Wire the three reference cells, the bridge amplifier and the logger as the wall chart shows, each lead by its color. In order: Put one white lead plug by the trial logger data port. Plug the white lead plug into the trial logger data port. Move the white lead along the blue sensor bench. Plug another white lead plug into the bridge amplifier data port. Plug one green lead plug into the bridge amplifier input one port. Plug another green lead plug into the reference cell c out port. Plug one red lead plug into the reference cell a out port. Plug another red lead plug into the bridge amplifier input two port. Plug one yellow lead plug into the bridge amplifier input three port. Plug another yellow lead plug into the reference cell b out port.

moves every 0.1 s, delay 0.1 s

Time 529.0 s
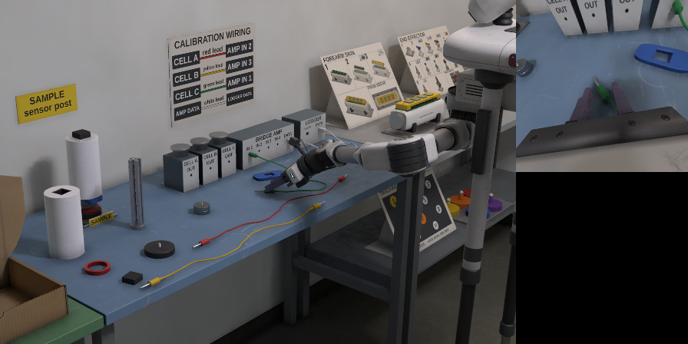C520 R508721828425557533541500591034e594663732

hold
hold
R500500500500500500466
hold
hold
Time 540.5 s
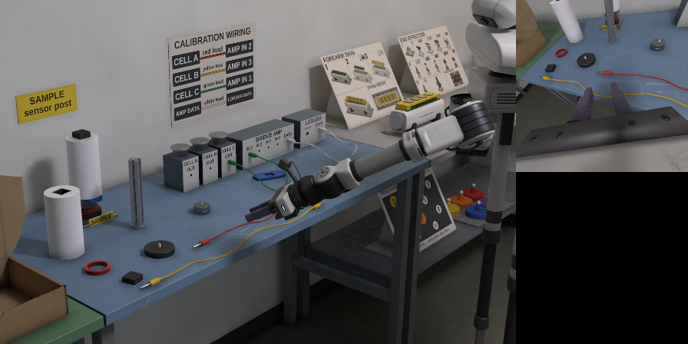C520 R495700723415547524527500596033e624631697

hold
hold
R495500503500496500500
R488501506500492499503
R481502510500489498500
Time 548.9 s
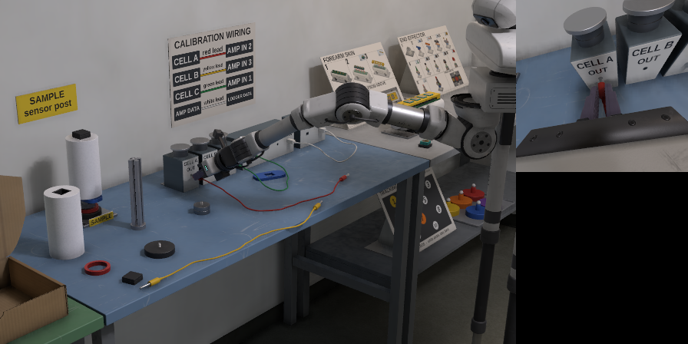C520 R453713830438555556567500574013e562638765

R488499512
hold
hold
R498500503
R501500501
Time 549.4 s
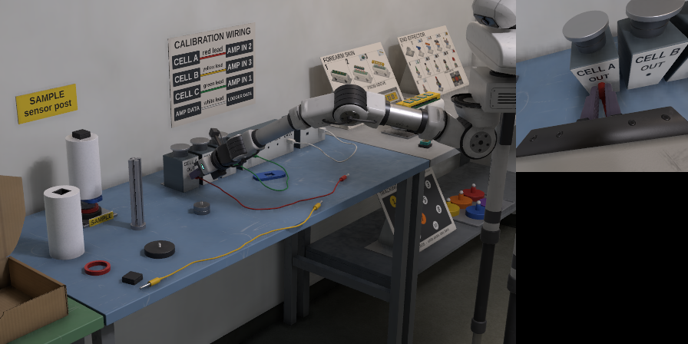C520 R451713832438556555567500574013e561640768

R502499500
hold
R501499501501501500500
hold
hold
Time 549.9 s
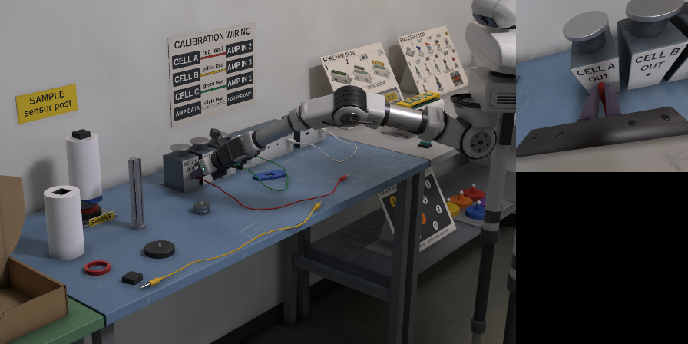C520 R451713832438555555567500575013e561640767

R501499501501501500512
hold
hold
R501500499
hold
hold
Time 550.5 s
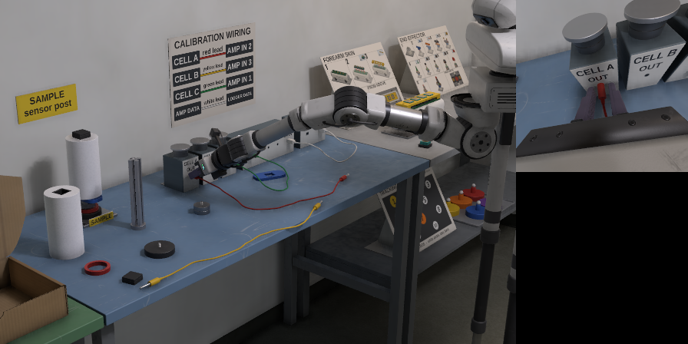C520 R451713833438555556567500574025e561640766

hold
R505492496
R510483491e507485484
R517476485500503501500e512482471
R525476483500507501503e515483464
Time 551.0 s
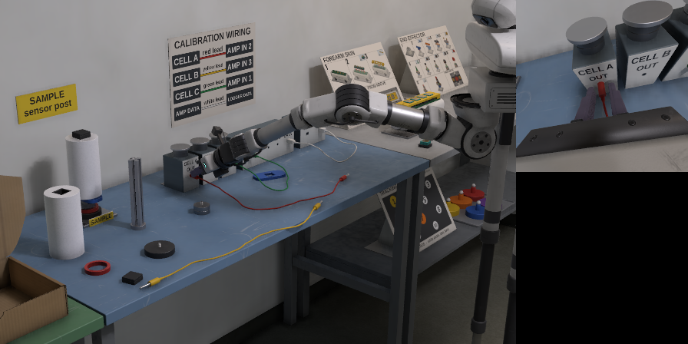C520 R453709831438555556567500574025e563637763

R536481489501510501500
R546489499501511501504
R551496507501512501500
R552500513502512500500
R552502515502511500500
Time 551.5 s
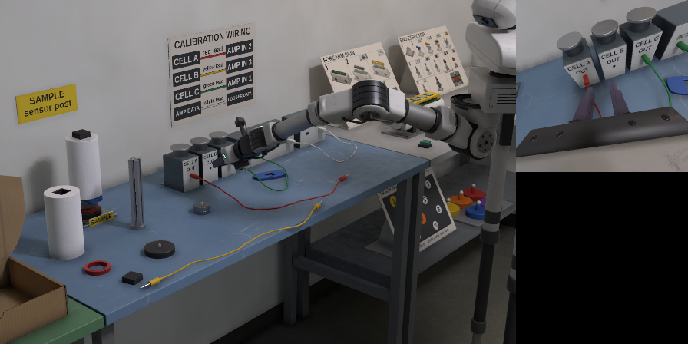C520 R473701827447553566578501562029e572630743

R553502516501511501504
R553502516501512501500
R553502515502512500500
R553502515502512500500
R553502515501512500503
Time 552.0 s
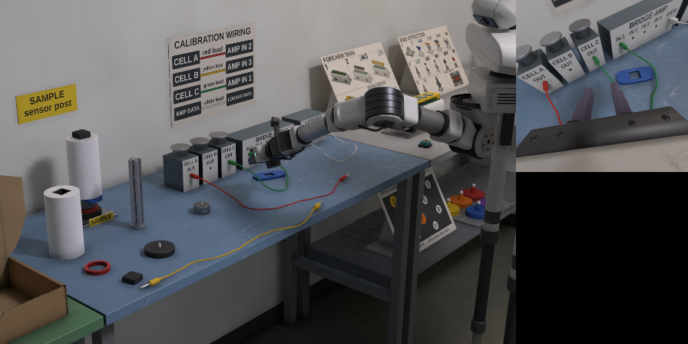C520 R502702835461550577589500545033e578631730

R553501515500512500500
R553501514499511499500e507491496
R553501514498512499500e506488500
R553501514497512499503e505487503
R553504514497512499500e504487504
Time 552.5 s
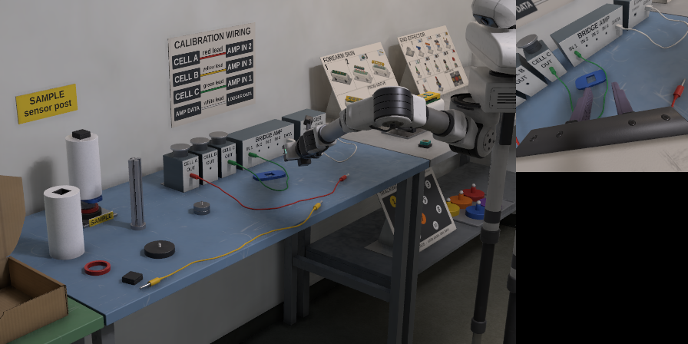C520 R530702843478551583597501525036e583629726

R552508513497512499500
R551514513496513499500
R548519512496513499503
R540522510497511500500
R532521507498509500500
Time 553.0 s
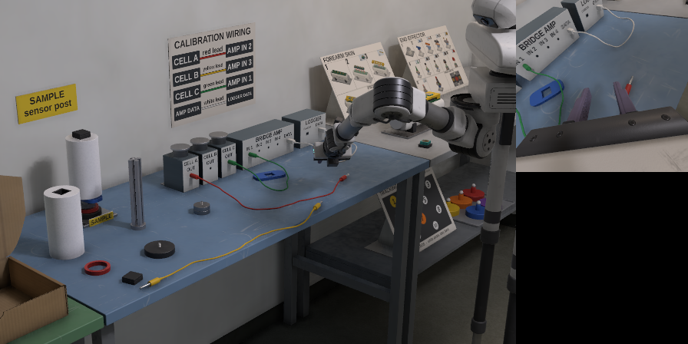C520 R558708850498557582600500503042e582625730

R522517505498507500500
R515512503498504500500
R507506501499502500500
hold
R500500500
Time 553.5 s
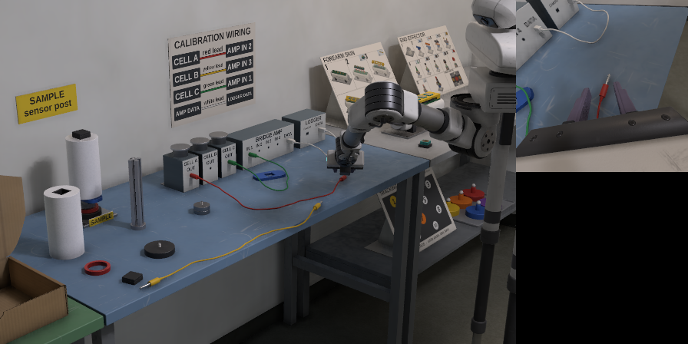C520 R569716853506559581600500492042e578628733

hold
R500501501500500500496
R500509506
R500516510500500500493
R500519510
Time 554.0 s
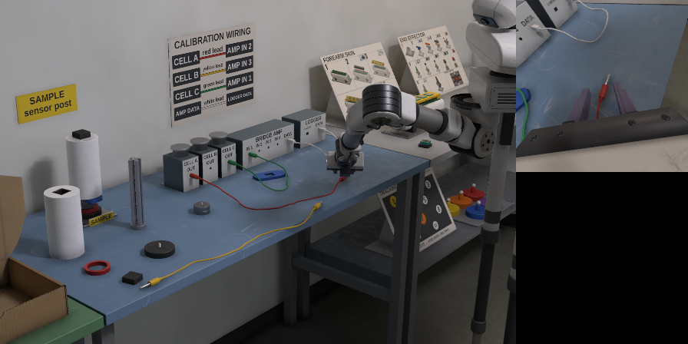C520 R569718854507559581600500492037e577630734

R500516506
R500509503
hold
R500501500
R500500500500500500466
hold
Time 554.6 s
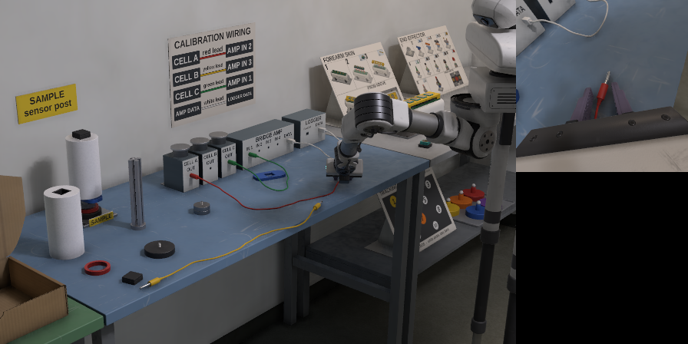C520 R569724857507559581600500492035e572636737

R500500500
hold
hold
hold
hold
hold
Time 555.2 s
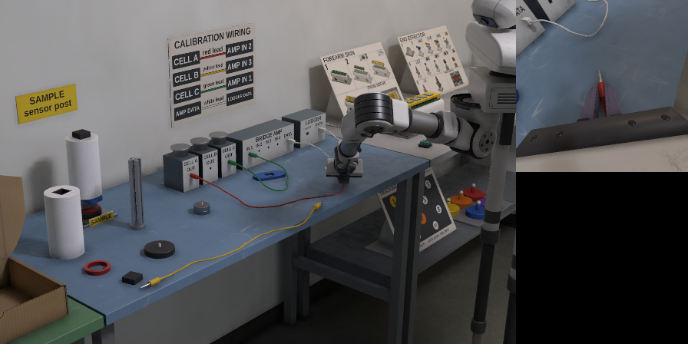C520 R569724857507559581600500492012e572636737

R498491501500496500500
R494481502500491500500
R490474503500487500500
R485471506500485500500
R476474510500483500500
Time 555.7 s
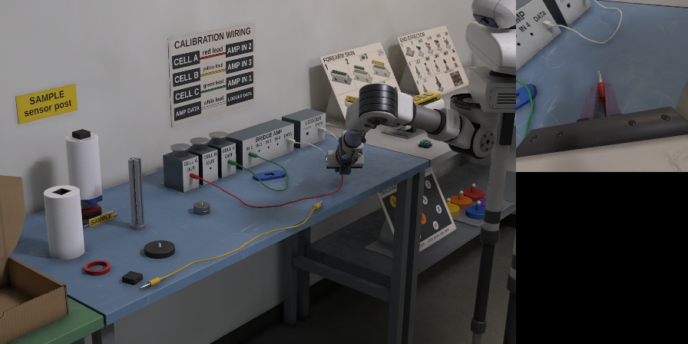C520 R565715858495559581600500506012e575630737

R469481513500481500500e500487515
R462489515500480500500
R458493517500481501500e488505519
R456495518500481501500e484515517
R457497518500480500500e481526515
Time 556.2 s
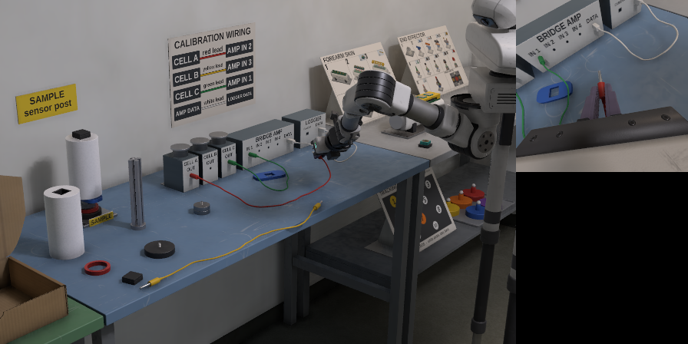C520 R546708866468559574592500540012e574624745

R458500518500480500500e479534516
R458503518500481500500e480530522
R459505519500483501500
R462507520500485501500
R468509520500490501500
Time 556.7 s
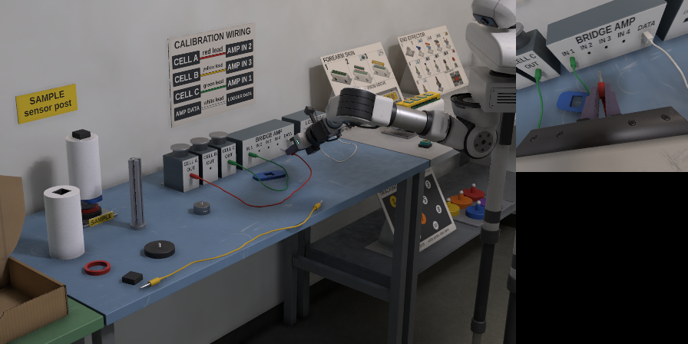C520 R524708876445559559573500568012e564637757

R473510519500494500500
R480509516500497500500
R486507512
R493504506
hold
